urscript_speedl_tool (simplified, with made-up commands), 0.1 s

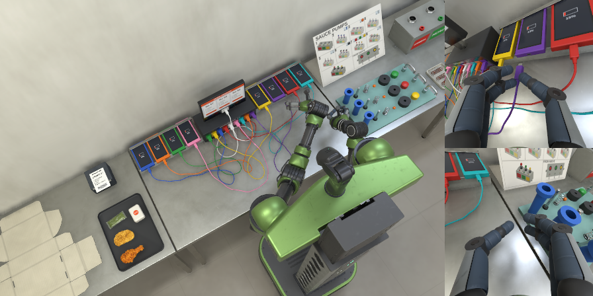R 418 1737 1016, 13 52 84, 96 -28 2, 16, tips 0 -17 145, 12 16 146, -12 16 147. L 183 1753 1077, -73 53 44, 69 55 48, 5, tips 0 8 145, 12 -18 146, -12 -10 144. Base. Camera 2608, -9 90 43, 100 10 0

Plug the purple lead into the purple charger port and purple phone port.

right: speedl(in_tool([0.000, 0.000, 0.000, 0.00, 0.00, 0.00]), a=5)
right: rq_move(225)
right: set_thumb([0.000, 0.000, 0.000])
right: set_index([0.000, 0.000, 0.000])
right: set_middle([0.000, 0.000, 0.000])
left: speedl(in_tool([0.004, 0.042, 0.079, 0.00, 0.00, 0.00]), a=5)
left: rq_move(255)
left: set_thumb([0.000, 0.000, 0.000])
left: set_index([0.000, 0.000, 0.000])
left: set_middle([0.000, 0.000, 0.000])
set_base([0.000, 0.000, 0.00])
